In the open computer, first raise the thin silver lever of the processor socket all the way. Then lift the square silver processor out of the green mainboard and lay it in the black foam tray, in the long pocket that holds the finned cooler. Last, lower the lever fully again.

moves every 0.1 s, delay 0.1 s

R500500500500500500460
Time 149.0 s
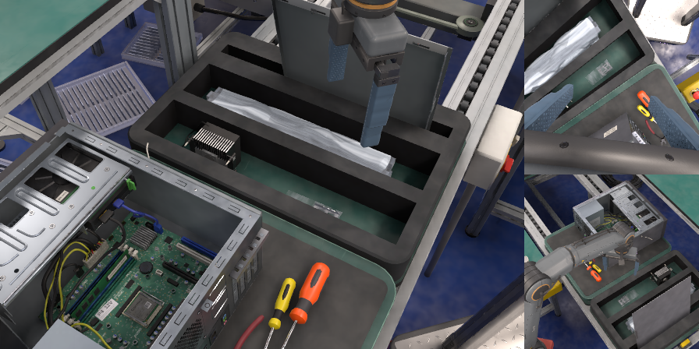C551 R533634392500600500525500403128e627537352

R498500498500501500460
R494501495500502500460
R486503490500504500500
R479504485500507500460
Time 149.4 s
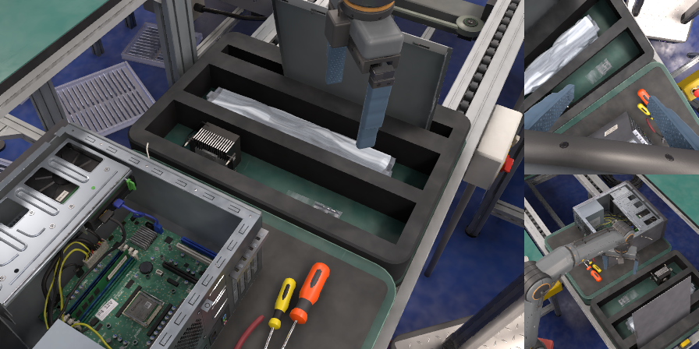C551 R531635390500600500523501403113e626538352

R471506479500510500460
R463507474500512500468
R456509469500514500500
R453509466499515500500
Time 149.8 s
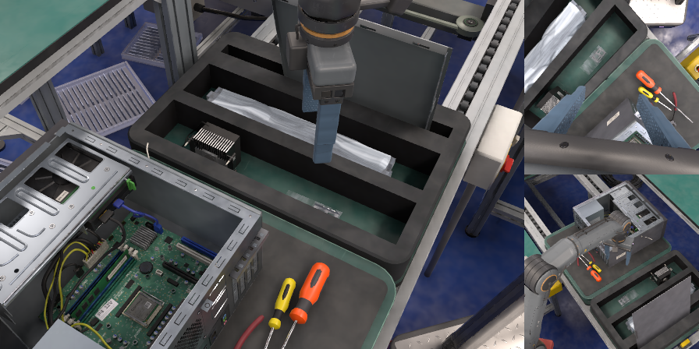C551 R517637381500600501507501400082e617541352

R450510464499516501500
R450510464499518501500
R449510463498519501500
R449511463497520502500
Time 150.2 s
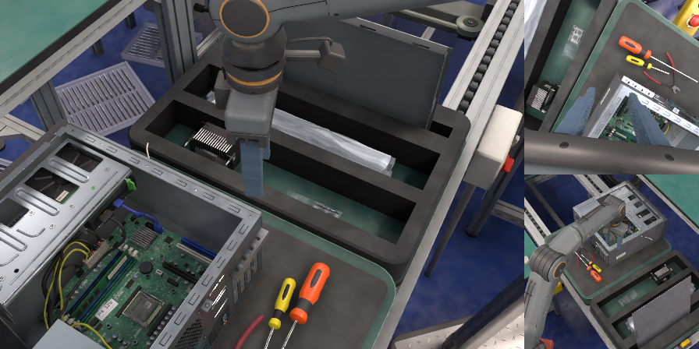C551 R498641367500600500485500401056e600550350

R449511463496522503500
R449512464496523503500
R450521468496520502500
R454532475497517502500
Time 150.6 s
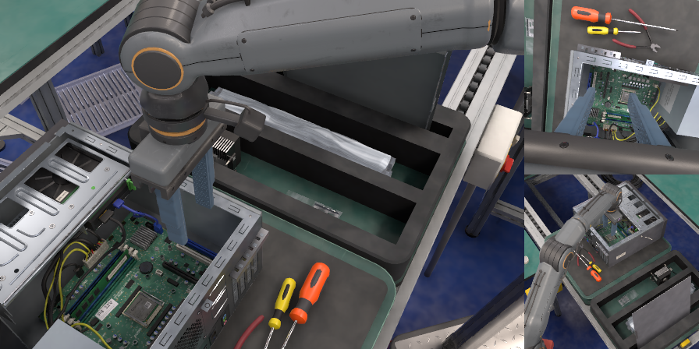C551 R474647349497600495451494413056e582563346

R461544484498511502500
R470552493499505502500
R477555501
R481552504
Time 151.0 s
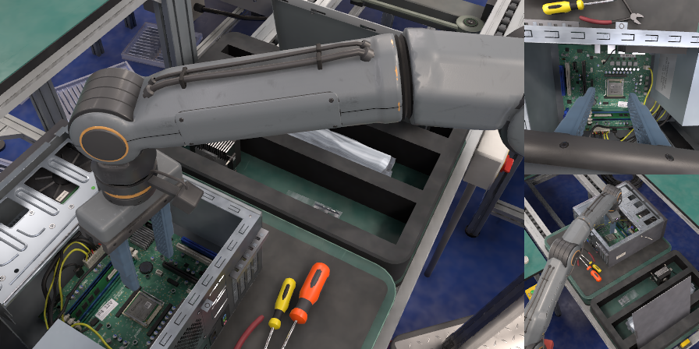C551 R458666343496600494439492421056e567582343

R485545505
R489537504
R492527503
R494518502
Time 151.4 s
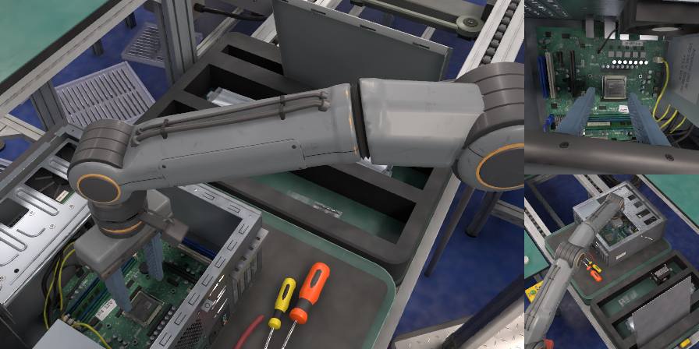C551 R453685345495600493440492421056e560595344

R497509501
R499504500
hold
hold
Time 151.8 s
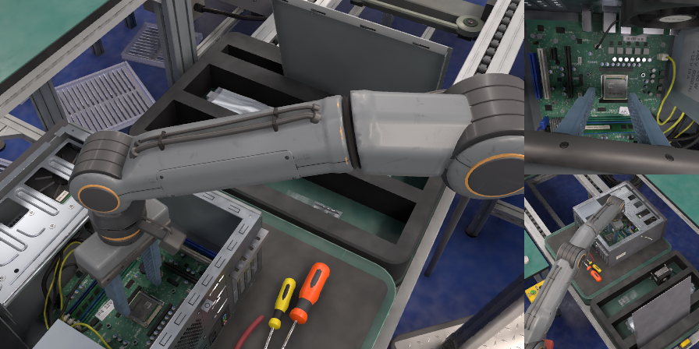C551 R451688345495600493440491421056e559599344

hold
R499500500
R498502500
R497504500
R497505501
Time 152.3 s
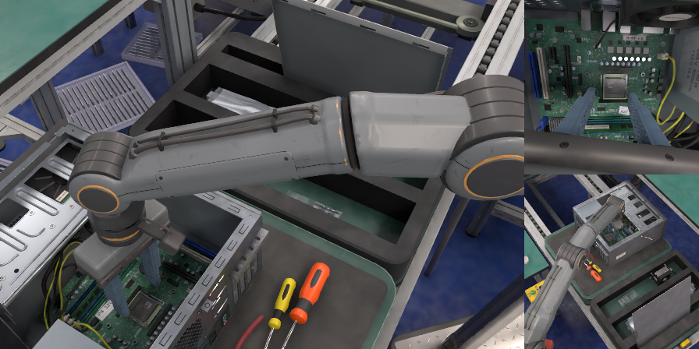C551 R451689345495600493440491421056e558600344

R497506501
R497505500
R497504500
R499505500
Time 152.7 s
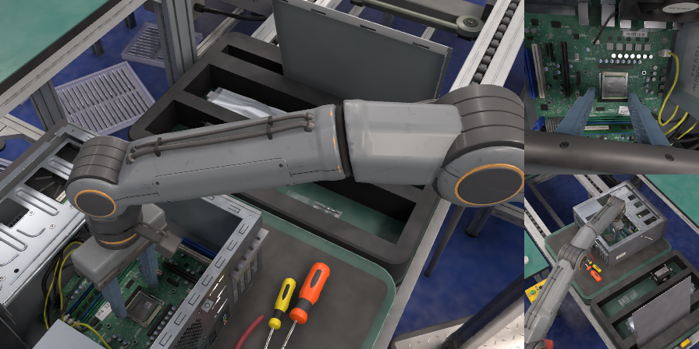C551 R450691345495600493440491421056e557603345

R499506500
R500505500
R500506500
R500505500
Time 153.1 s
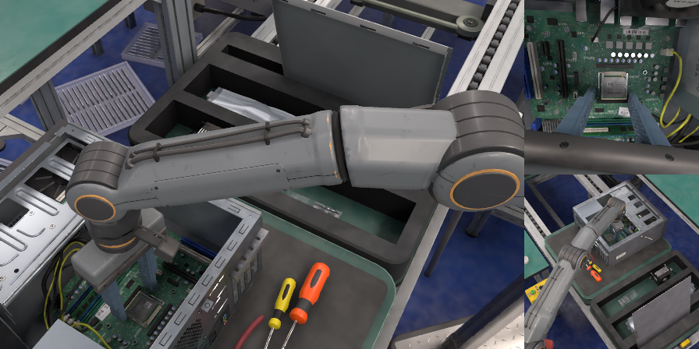C551 R449693345495600493440491421056e556605345

R500504500
R500500500
hold
hold
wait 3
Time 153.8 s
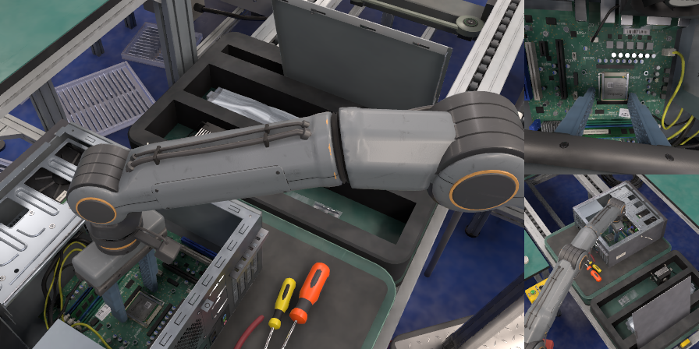C551 R449694345495600493440492421056e556605344

R500500500500500500484
hold
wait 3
R500500500499500500500
hold
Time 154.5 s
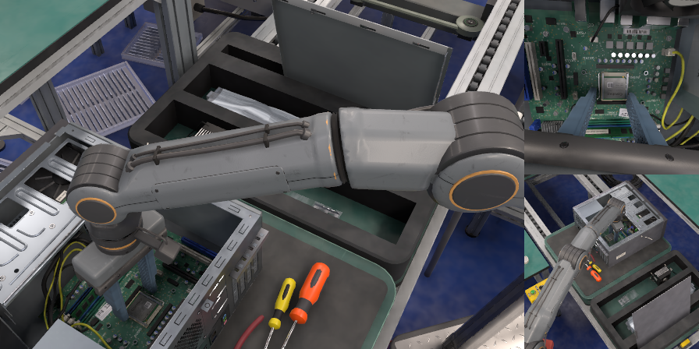C551 R449694345495600494440492421051e556605344

R500498500
R500496499
R501493499500499500500
R502490499500498499500
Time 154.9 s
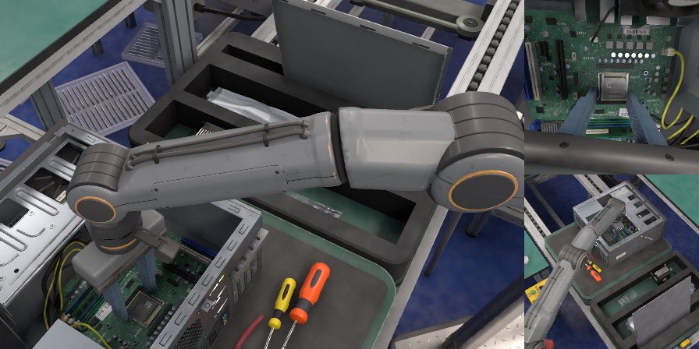C551 R449694345495600493440491421051e556605345

R503488498501498499500
R504489498501498499500
R505490497501498499500
R506490496502498498500
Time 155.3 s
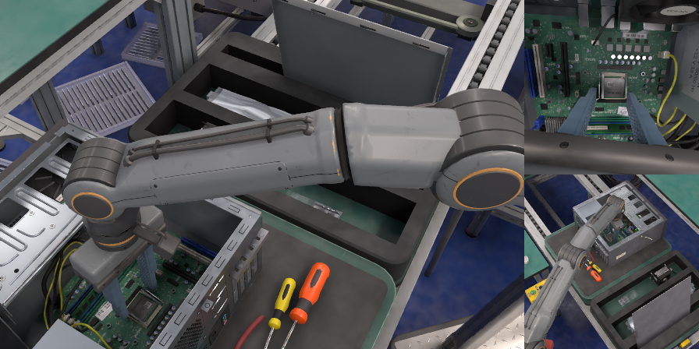C551 R450690344496600494441493420051e557604344

R508490495502498498500
R509492495502498498500
R510493494502499499500
R511495494502499498500
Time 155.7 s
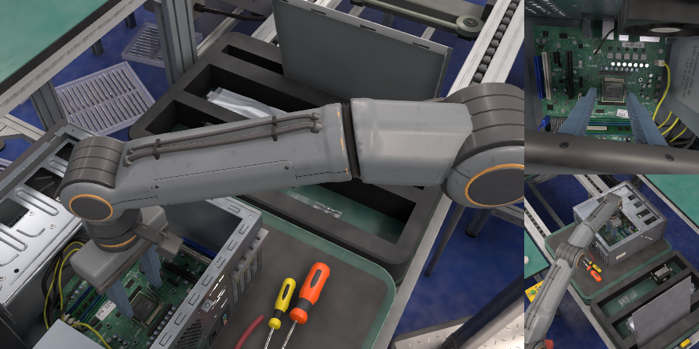C551 R453686343498600497441496419051e558600342

R511497494502499498500
R509498495502499498500
R508499495
R506500496501500499500
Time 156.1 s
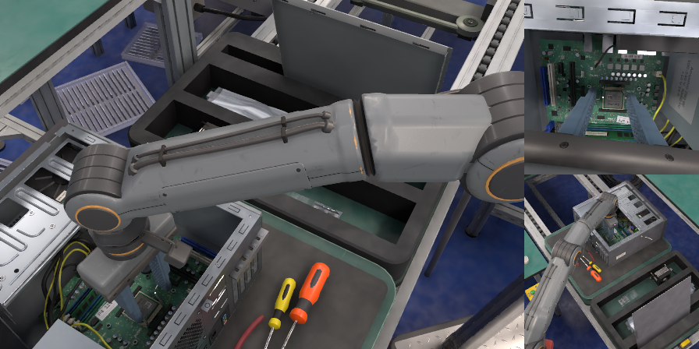C551 R457684340501600500441501419051e560594340

R504500498
hold
hold
R501500500500499499510
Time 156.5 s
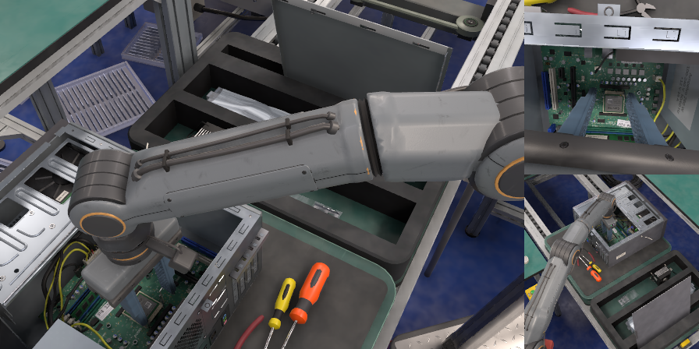C551 R459684339501600501441501419051e561592339

R501500500500499499509
hold
hold
hold
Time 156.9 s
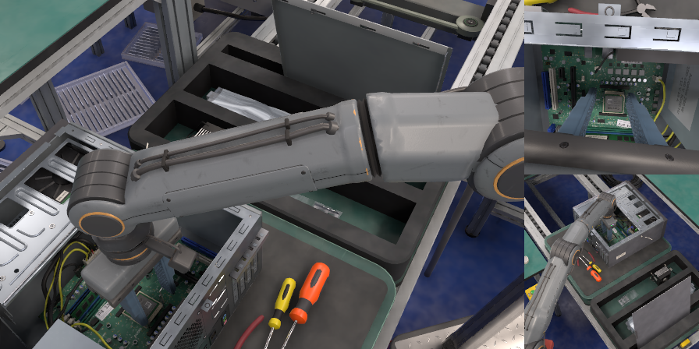C551 R459684339501600501441502419052e561593339

hold
R498500501500499500500
R493501504499496501500
R488502507499494501500
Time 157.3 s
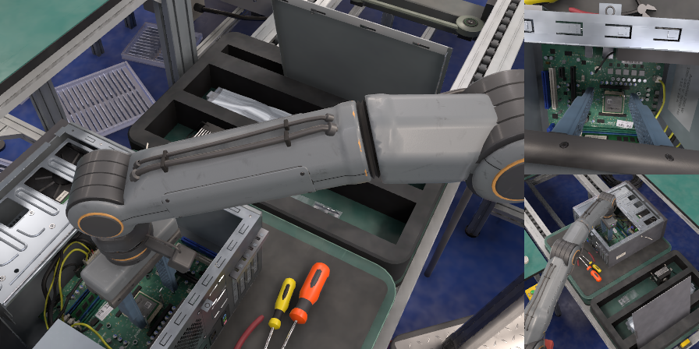C551 R459684339502600501442502419060e561593339

R485505508499494501500
R486508506499495501474
R491510503
R495512500
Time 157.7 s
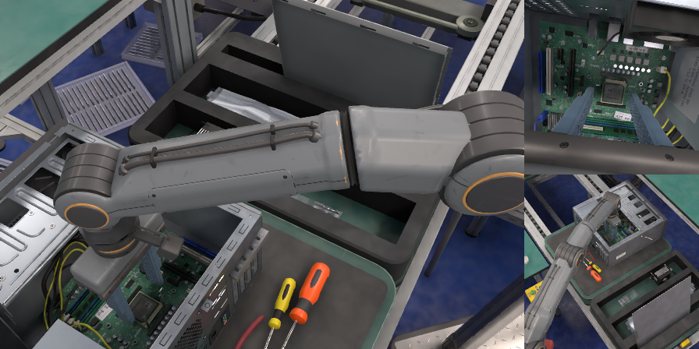C551 R453686343500600500449500414060e557602341

R497511499
R499508499
R500505499
R500503500
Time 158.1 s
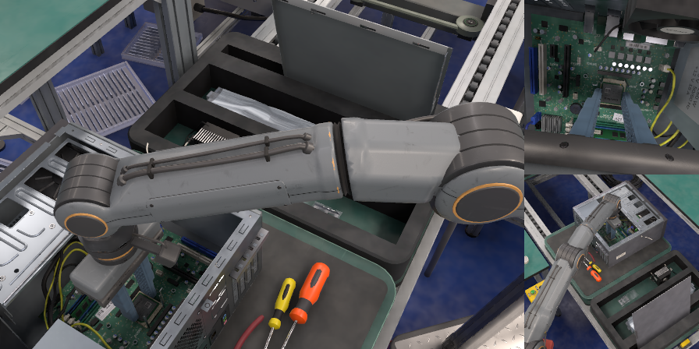C551 R452690342500600500449500414034e556606341

hold
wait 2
R500501500
R500502500
R500503500
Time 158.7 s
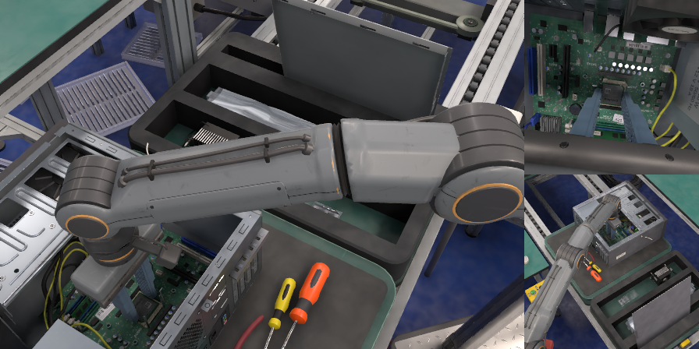C551 R452691342500600500449500414034e556606341

R500503500
R500503500
R500502500
R500502500
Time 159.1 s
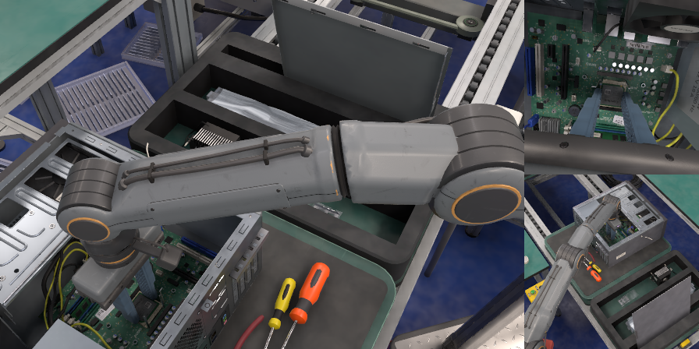C551 R452693342500600500449500414034e556606341

R500502500
hold
R500500500
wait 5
R500500500500500500497
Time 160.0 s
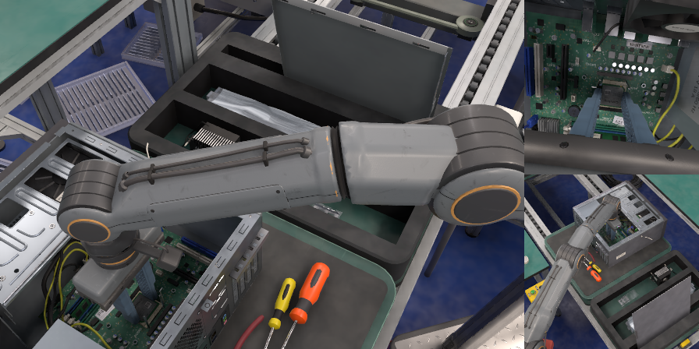C551 R452693342500600500449500414034e556607341

hold
hold
hold
R500500500500500500497
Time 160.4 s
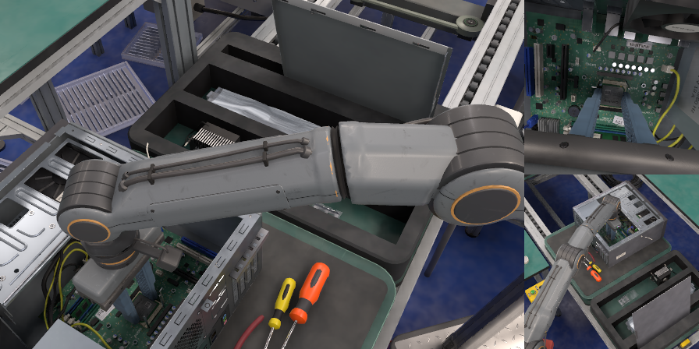C551 R452693342500600500449500414032e556607341

hold
hold
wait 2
R501499500
R501498500
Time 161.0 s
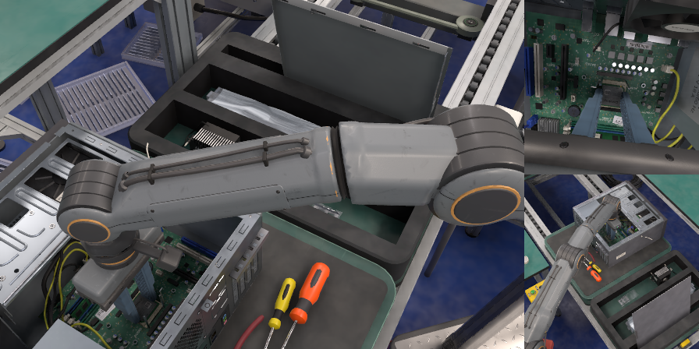C551 R452693342500600500449500414031e556607341

R500496500
R500495500
R500492500
R500488500
